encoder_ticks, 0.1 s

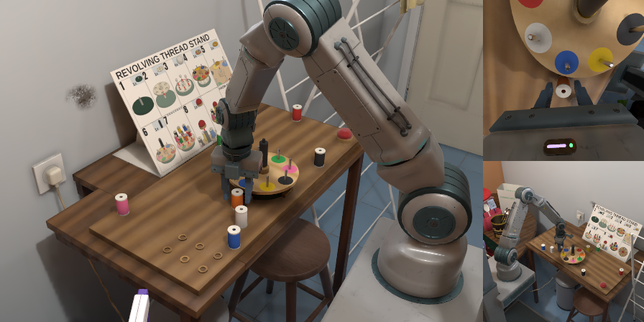R joints -13 36 -30 117 30 35 39, 498 -83 833, -1 -1 -100, -97 -26 1, 42. Torso joints 487. Camera -14 781 1580, 42 -73 -54, -86 -50 0
1896,2458,1712,3378,2386,2444,2486,42,487

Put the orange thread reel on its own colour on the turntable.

1900,2462,1717,3380,2391,2436,2482,42,487
